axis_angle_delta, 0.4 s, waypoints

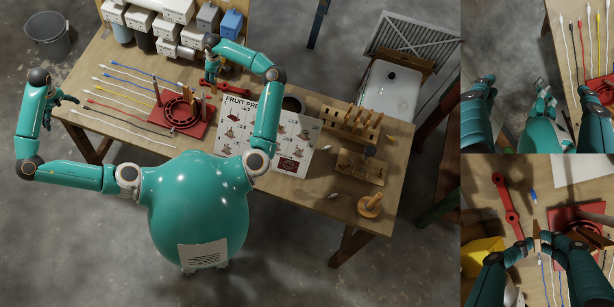R 547 -141 172, -2 0 -100, -81 59 1, 6, tips 0 -12 144, 12 11 146, -12 11 146. L 361 469 315, 1 0 -100, 64 -77 1, 126, tips 0 75 145, 12 -74 147, -12 -74 147. Base. Camera -593 0 1771, 43 -9 -90, -15 -99 3

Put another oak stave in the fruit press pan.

right position: 4.1 11.8 0.6; rotation: 0.02 -0.03 1.00 21.8; gripper: 0.0; thumb: 0.0 2.6 -1.5; index: 0.0 -2.1 -1.0; middle: 0.0 -2.1 -1.0
left position: 0.0 0.0 0.0; rotation: -0.98 -0.17 -0.04 0.1
